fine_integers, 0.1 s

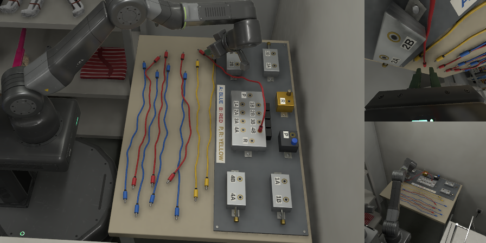R 631 257 855, -45 45 -77, -72 -70 1, 20. Base. Camera 584 -811 1948, -3 57 -82, 100 5 0
63139,25665,85523,-25183,10671,9129,2015,0,0,0

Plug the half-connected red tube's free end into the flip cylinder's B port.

63436,25737,84612,-25050,10720,9151,2015,-1,-10,0
